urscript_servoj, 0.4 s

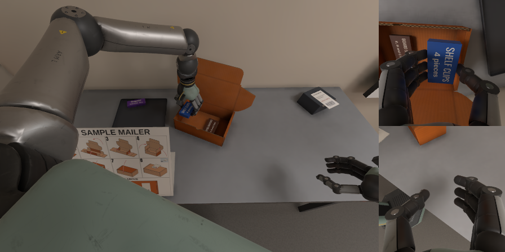R joints 69 91 -88 118 -34 20 148, 468 -302 179, 35 66 -67, 89 -47 0, 44, tips 0 -31 145, 23 30 147, 0 30 146, -23 30 146. L joints 97 36 -112 86 -72 7 47, 585 242 120, 1 -1 -100, 4 100 -1, 45, tips 0 32 144, 23 -31 146, 0 -31 146, -23 -31 146. Torso joints 753. Base. Head 24 54. Camera 121 28 690, 53 24 -81, 41 -91 0
servoj([1.2095, 1.5912, -1.5372, 2.0633, -0.5863, 0.3450, 2.5781]) # right
rq_move(166) # right
set_thumb([0.000, -0.031, 0.145]) # right
set_index([0.023, 0.030, 0.147]) # right
set_middle([0.000, 0.030, 0.146]) # right
set_ring([-0.023, 0.030, 0.146]) # right
servoj([1.6900, 0.6307, -1.9540, 1.4941, -1.2507, 0.1196, 0.8225]) # left
rq_move(163) # left
set_thumb([0.000, 0.032, 0.144]) # left
set_index([0.023, -0.031, 0.146]) # left
set_middle([0.000, -0.031, 0.146]) # left
set_ring([-0.023, -0.031, 0.146]) # left
set_torso([0.753])
set_base([0.000, 0.000, 0.0000])
set_head([0.4201, 0.9491])

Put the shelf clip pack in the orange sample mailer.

servoj([1.2098, 1.5919, -1.5370, 2.0659, -0.5858, 0.3436, 2.5786]) # right
rq_move(165) # right
set_thumb([0.000, -0.032, 0.145]) # right
set_middle([0.000, 0.031, 0.147]) # right
servoj([1.6687, 0.5169, -1.9292, 1.4046, -1.2647, 0.1334, 0.8646]) # left
rq_move(192) # left
set_thumb([0.000, 0.023, 0.142]) # left
set_index([0.023, -0.024, 0.145]) # left
set_middle([0.000, -0.026, 0.145]) # left
set_ring([-0.023, -0.026, 0.145]) # left
set_base([0.000, 0.000, -0.0001])
set_head([0.4178, 0.9495])
